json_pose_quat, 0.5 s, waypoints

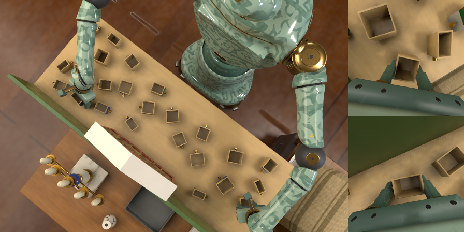R 658 -355 21, 41 -7 -91, -18 -98 -1, 66. L 575 453 41, -14 -12 -98, -68 73 1, 47. Base. Camera 569 84 1335, -8 -6 -100, -62 79 0
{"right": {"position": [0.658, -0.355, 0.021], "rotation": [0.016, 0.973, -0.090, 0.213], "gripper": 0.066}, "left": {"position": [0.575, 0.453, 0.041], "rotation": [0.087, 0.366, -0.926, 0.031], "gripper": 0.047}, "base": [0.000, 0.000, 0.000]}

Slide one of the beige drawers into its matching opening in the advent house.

{"right": {"position": [0.657, -0.355, 0.030], "rotation": [0.010, 0.975, -0.060, 0.212], "gripper": 0.056}, "left": {"position": [0.575, 0.452, 0.053], "rotation": [0.081, 0.463, -0.882, 0.038], "gripper": 0.037}}
